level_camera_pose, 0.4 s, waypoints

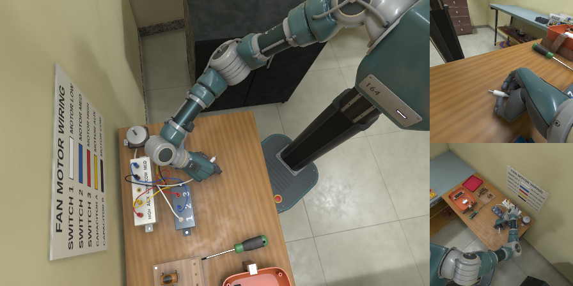R 36 857 233, 32 87 37, 76 0 -65, 10, tips 18 29 106, 17 65 108, 6 44 74, -10 41 65, -21 39 59. Base. Camera 865, 5 94 33, 100 -6 0
R509714308532587537576500435010t500500500i500500500m500500500r500500500l500500500 B500500500

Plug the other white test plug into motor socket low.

R510717308531588537578500437010m500500501
